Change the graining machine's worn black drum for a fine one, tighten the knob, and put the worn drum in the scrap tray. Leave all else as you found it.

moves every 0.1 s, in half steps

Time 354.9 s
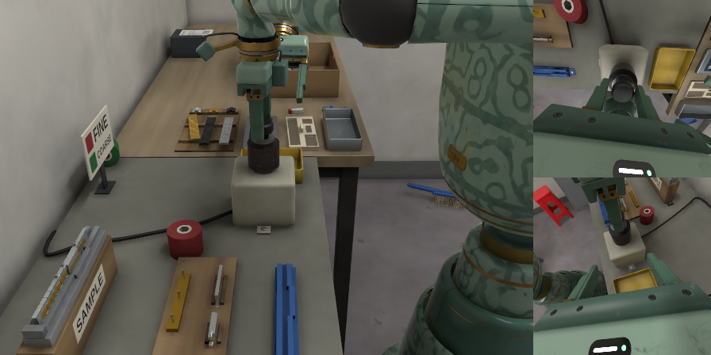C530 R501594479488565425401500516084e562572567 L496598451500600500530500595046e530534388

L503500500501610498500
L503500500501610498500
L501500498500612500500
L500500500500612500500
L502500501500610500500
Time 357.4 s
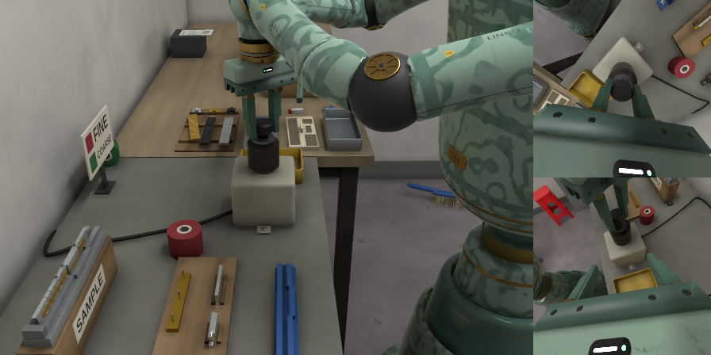C530 R501594479488565425401500516084e562572567 L496598451501600501420501440035e534559391

L498498499496384502500
L498498499496384502500
L498498499496384502500
L497496498496386502500
L497496498494386501500
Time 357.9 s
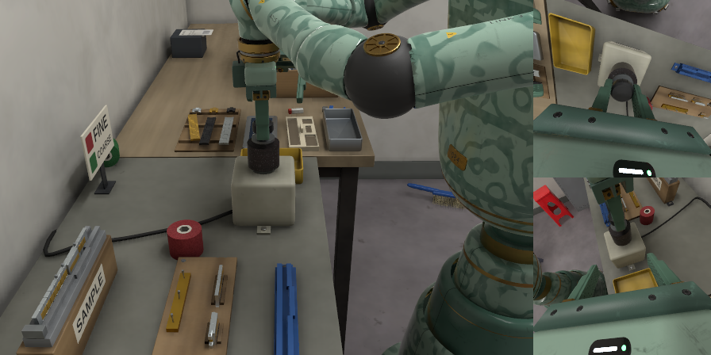C530 R501594479488565425401500516084e562572567 L496598451500600502512502401035e532553388

L497496498494384501500
L497496498496384499500
L497496498496386499500
L497496498496384499500
L497494498496384499500
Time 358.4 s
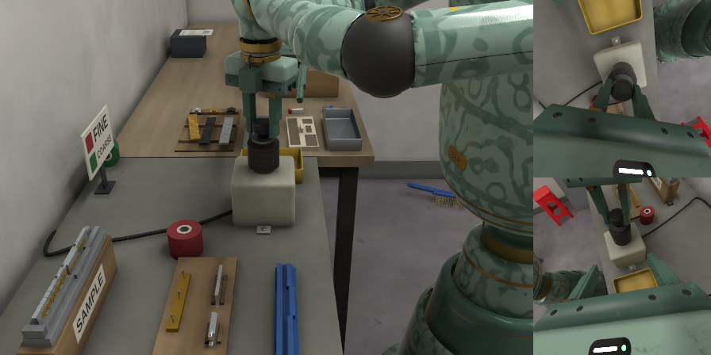C530 R501594479488565425401500516084e562572567 L497598451500600501592501461035e530545386

L497494498496384499500
L497492498497386498500
L497492498498386499500
L496490499498384499500
L496490499498384499500
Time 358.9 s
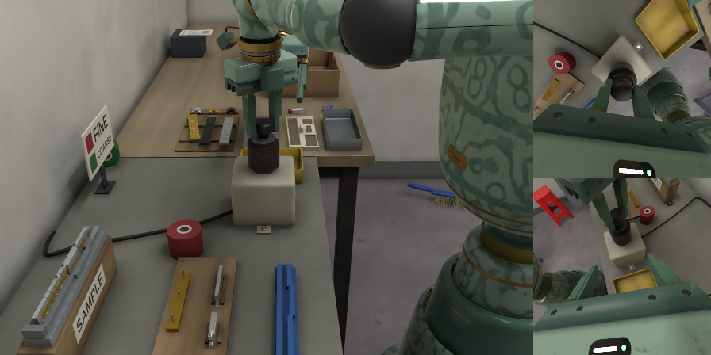C530 R501594480488565425401500516084e562572567 L497598451500600500580500560035e530537387

L496488499499384502500
L496488499499384502500
L496488499499386502500
L496494499499386502500
L496496499499384502500
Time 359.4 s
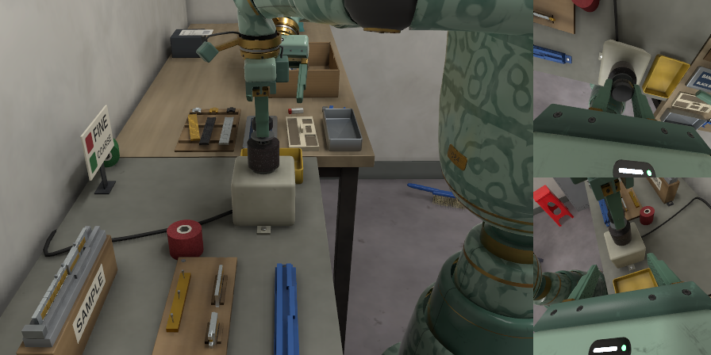C530 R501594479488565425401500516084e562572567 L497597451501600500488500599035e530529389

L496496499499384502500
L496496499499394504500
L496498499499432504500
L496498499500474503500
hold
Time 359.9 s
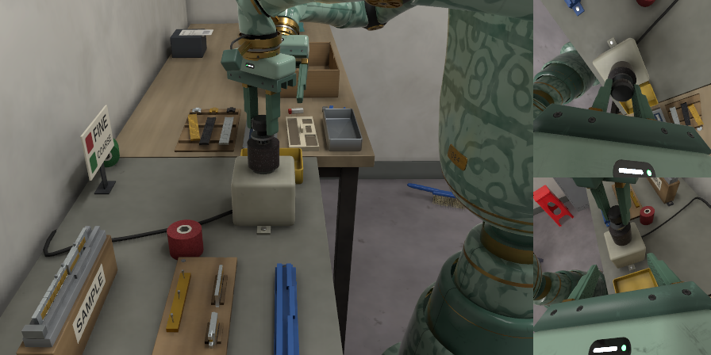C530 R501594479488565425401500516084e562572567 L497597451500600500426500567035e531523391

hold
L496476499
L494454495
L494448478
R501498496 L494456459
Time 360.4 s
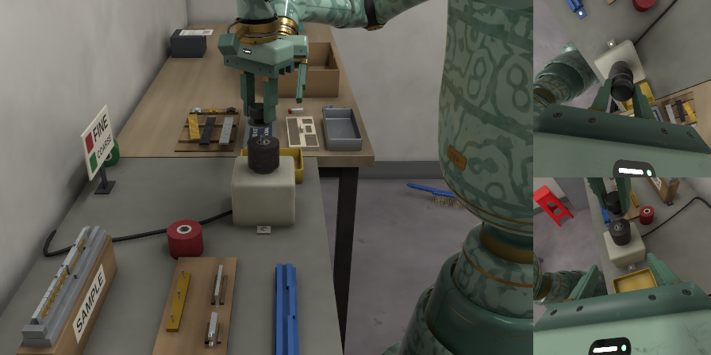C530 R500594480488564425401500516084e562572567 L496591450500600500425500566036e532519388

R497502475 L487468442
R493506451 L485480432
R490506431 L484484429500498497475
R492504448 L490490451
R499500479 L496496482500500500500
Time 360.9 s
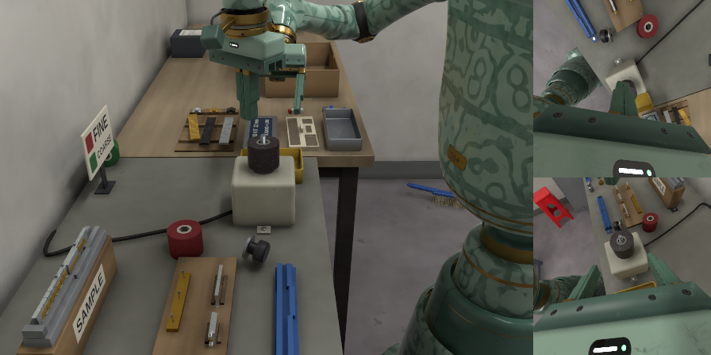C530 R498595468488565425401500516084e554578559 L492584434500600500425500566000e533515376

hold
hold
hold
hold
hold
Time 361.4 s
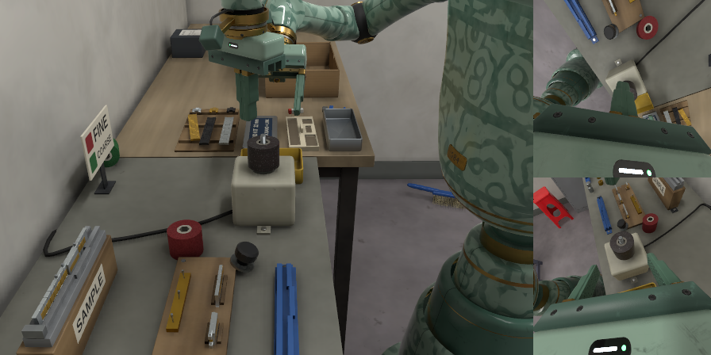C530 R499595468488565425401500516084e554578559 L492584434500600500425500566000e533515375

L501500498500502500540
L502512491499508504540
L503528480498514509540
L503542470495520513523
L504552462493526515500
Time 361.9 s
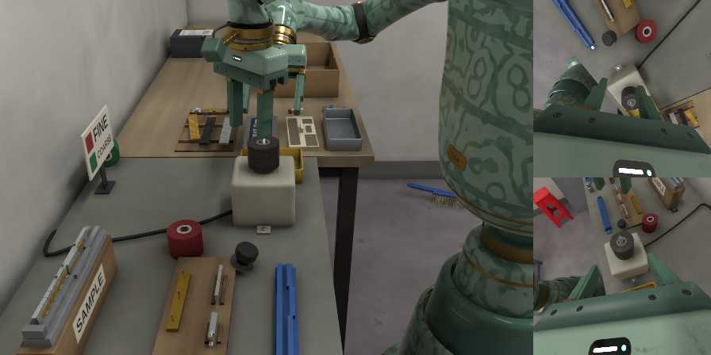C530 R499595468488565425401500516084e555578559 L492590430494600499432497573051e533517371

L504556462494528518500
L506556464494530518500
L507554462494530518500
L505554461494530518500
L504554462495528516500
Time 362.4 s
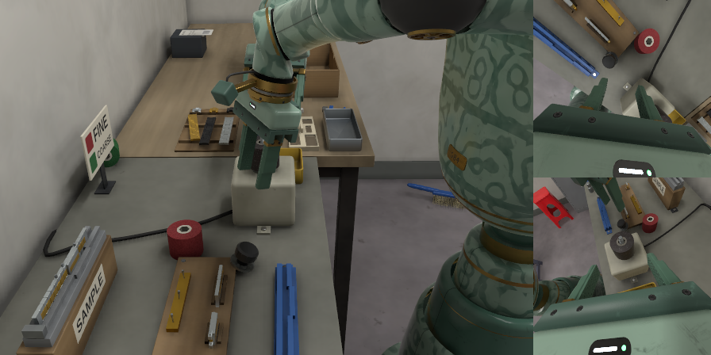C530 R499595468488564425401500516084e555578559 L493605420477597497455492589051e534525360

L504556462495528516500
L506554464494528518500
L504550465492528517500
L503538474496520512500
L504526482498512509500
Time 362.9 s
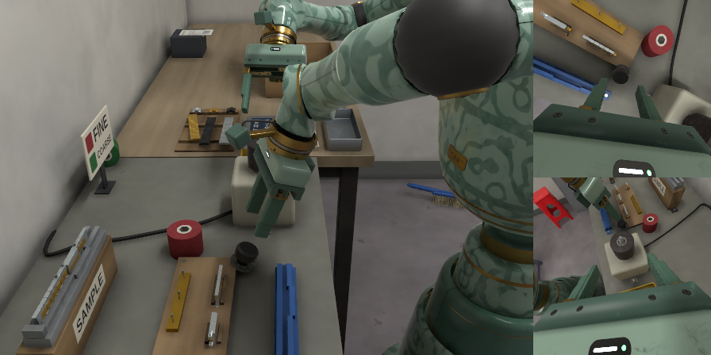C530 R499595468488565425401500516084e555578559 L494618411463593500479492597051e537534351

L502512491499506504500
hold
hold
hold
L493520502500500500496
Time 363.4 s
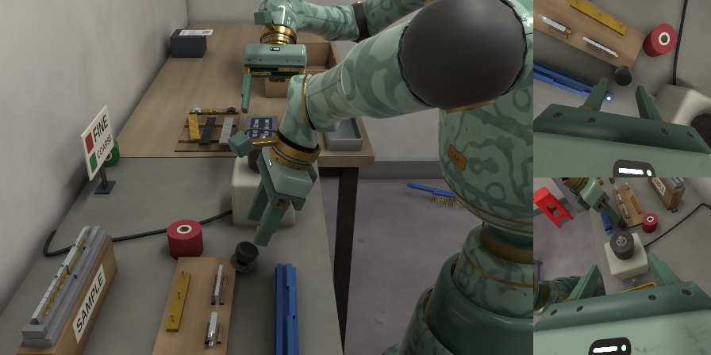C530 R499595468488565425401500516084e555578559 L494620410462592501482492598051e537536349

L485540503
L482550504501500498500
L483546502
L484536500
L490526500
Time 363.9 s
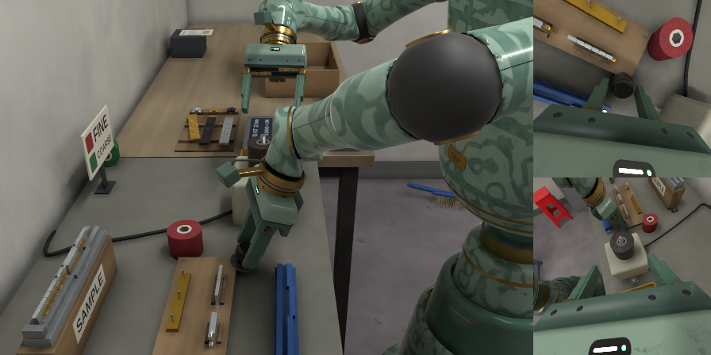C530 R499595468488565425401500516084e554578559 L489632411462593501482491598047e536544353

L494514501
hold
hold
L503498500500500500460
L501498498500500500460
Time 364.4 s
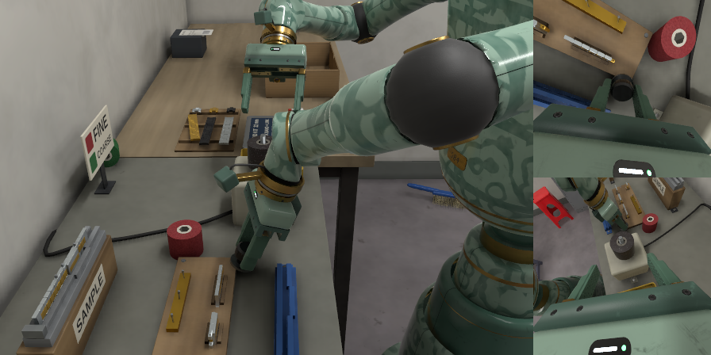C530 R499595468488565425401500516084e555578559 L489633411462593501482491598035e536546354

L500498500500500500462
hold
L502500501
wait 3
L508478499
L517454498
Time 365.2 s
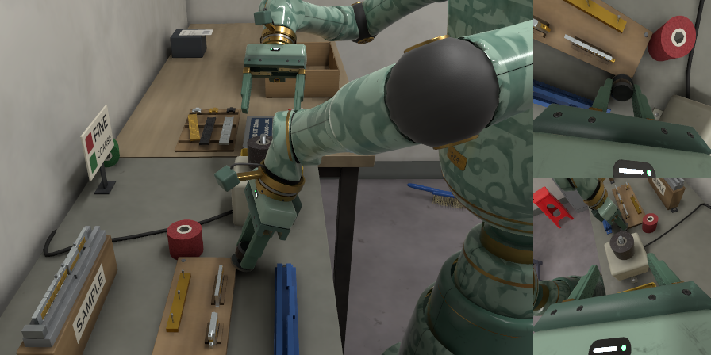C530 R499596468488565425401500516084e555578559 L489631411462593501482491598035e536545353

L515436497502494497500e502450484
L512428494503488492500
L502424491504480488500
L493422489505474484500
L487424487504472482500
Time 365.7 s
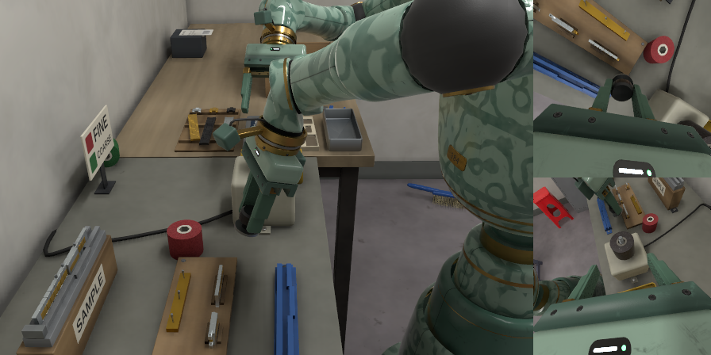C530 R499595468488564425401500516084e554578559 L491613409470595500468490594035e537531350

L484426488504470482500
L486426489506470482500
L486426489506470482500
L487426487505470484500
R500500497 L487426487505470484500
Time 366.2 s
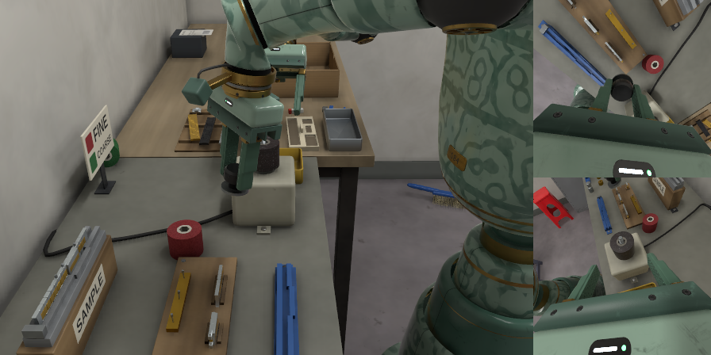C530 R499595468488565425401500516084e554578559 L487594405486599498442494582035e538520352

R498500483 L486426489505470484500
R496502466 L487430490505474484500
R494502459 L492446491504480485500
R494502465 L493464492502486491500
R498502480 L497482498501492496500
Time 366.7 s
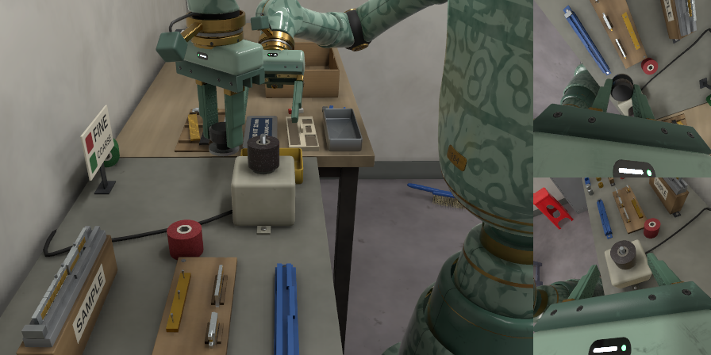C530 R497596460488565425401500516084e550581554 L484578403499600500426500567035e539512356

hold
hold
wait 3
R502498501
L501498498
R503498500
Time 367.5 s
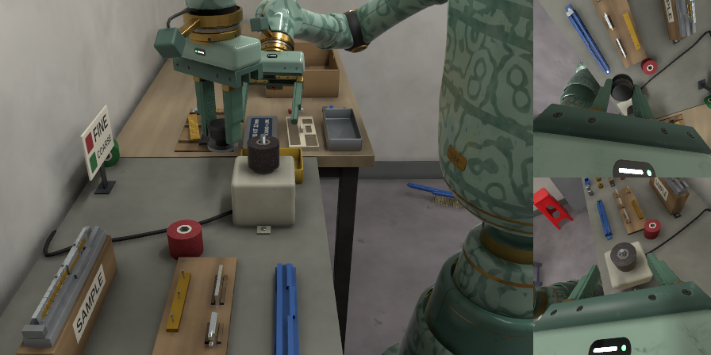C530 R497596460488564425401500516084e550581553 L484578403500600500425500566035e538512356

hold
hold
hold
R497512490499500502492
R496524479
R495534468
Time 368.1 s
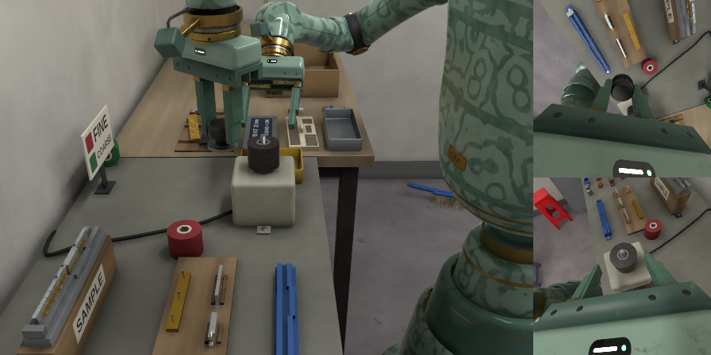C530 R497598458487564424401500516076e549583552 L484577403500600500425500566035e539512356

R493536464
R493532467
R497524472
R499516482
R499508492500500500470
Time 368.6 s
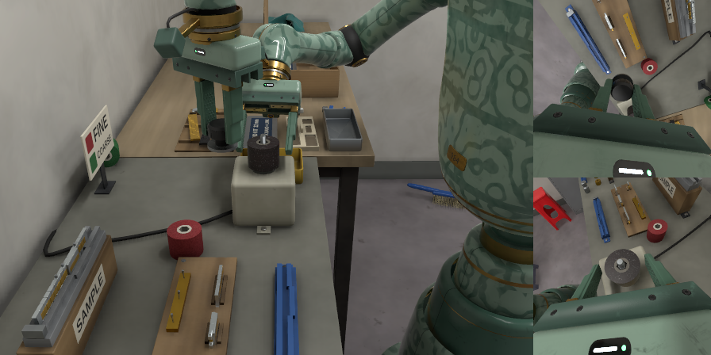C530 R495607450487564424401500516076e548588545 L484578403500600500425500566035e539512356

R500502497
R501500498
hold
hold
R501476498
R501450498
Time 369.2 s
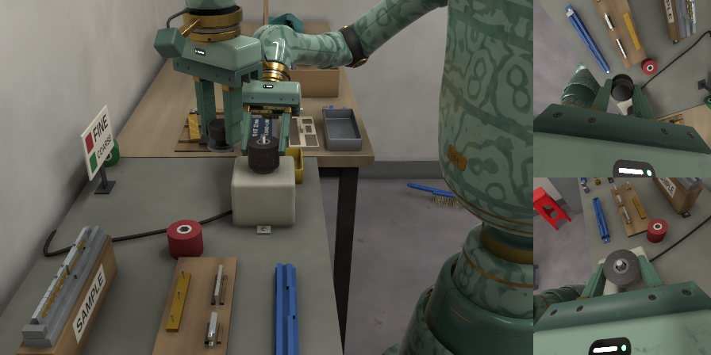C530 R495606449488564424401500516054e547587545 L484578403500600500425500566035e538512356

R501428498
R502420504
R501428524496504502500
R503450548493510502500e526488535
R504492572489516501500
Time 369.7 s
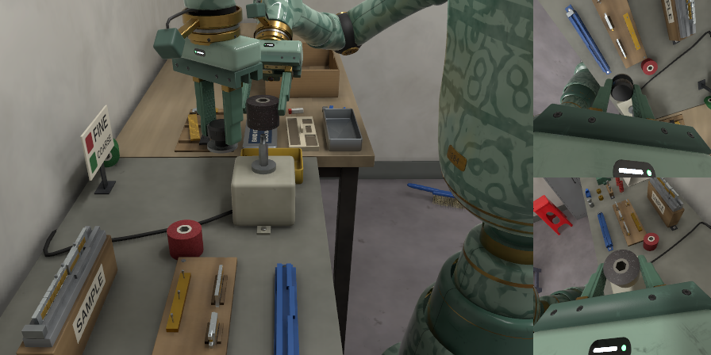C530 R495588454484562423402500520054e545581549 L484578402500600500425500566035e539512356

R503534586487520500500
R504562589491524498500
R504578582498528499500
R504588572504530498500
R505592565507532498500
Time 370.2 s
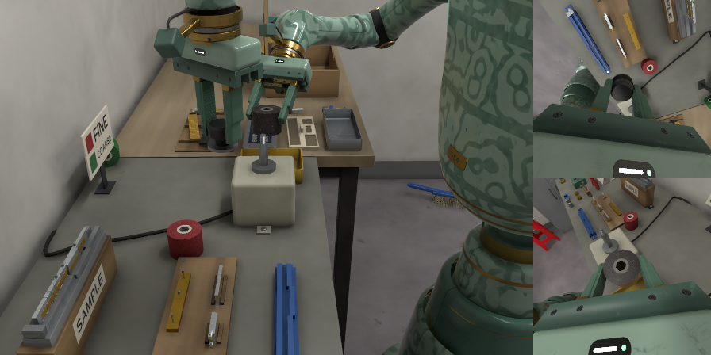C530 R496604476467558426409502541054e569582563 L484578403500600500425500566035e539512356

R506590558510530497500e565514505
R506582548510526497500e554518496
R503550528507516498500e529512495
R503518510
hold
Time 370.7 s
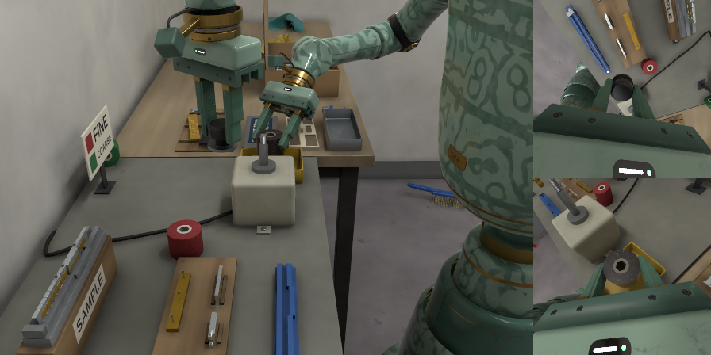C530 R497620486456563436418500557054e581585563 L484577403500600500425500566035e539512356

hold
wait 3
R498498499
hold
hold
hold
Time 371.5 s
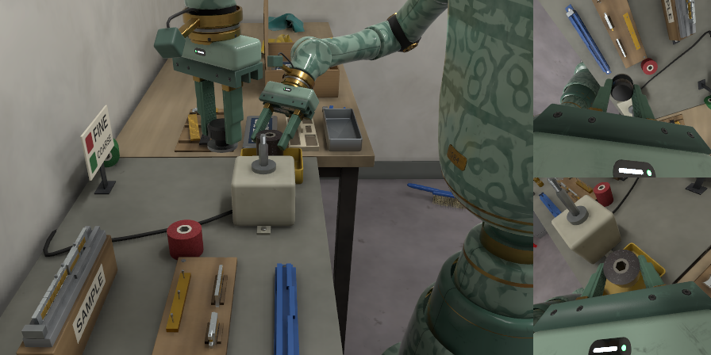C530 R497620486456563436418500557054e580585563 L484578403500600500425500566035e539512356

R503514500
R503530500
R503540500
R503538500
R502530501
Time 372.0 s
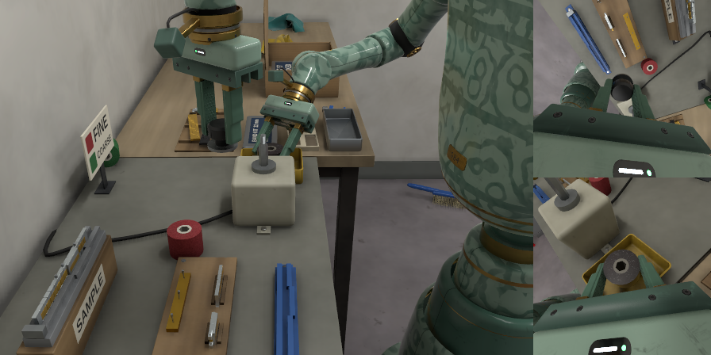C530 R497629486456563436418500557054e582587561 L484578403500600500425500566035e539512356

R502522501
hold
R502504501501500498500
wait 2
R500500500500500500500
hold
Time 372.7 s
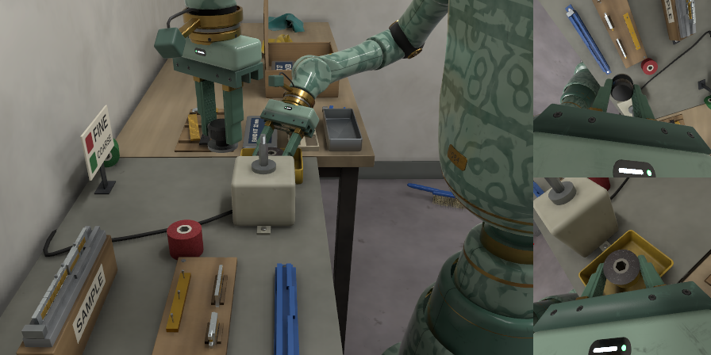C530 R497631486456563436418500557054e582588560 L484578403500600500425500566035e539512356

hold
hold
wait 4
R500498500500500500510
R500500500500500500509
hold
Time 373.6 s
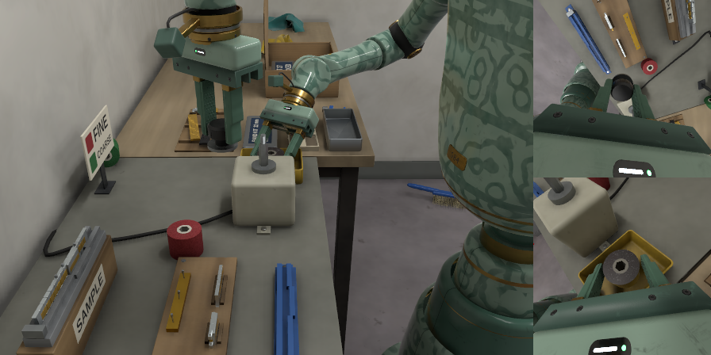C530 R497631486456563436418500557063e582588560 L484578403500600500425500566035e539512356

R503484502
R507460508
R497444500498496499500
R479440481497492498521
R456444458495490493500
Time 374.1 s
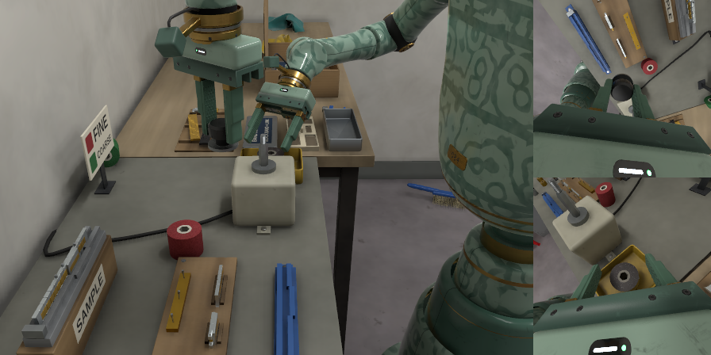C530 R495619484459563434416502554085e578584563 L484577403500600500425500566035e539512356

R440452440493486492500
R433458430494482495500
R431460426494482495500
R432468424494480495500
R435478418495478496500
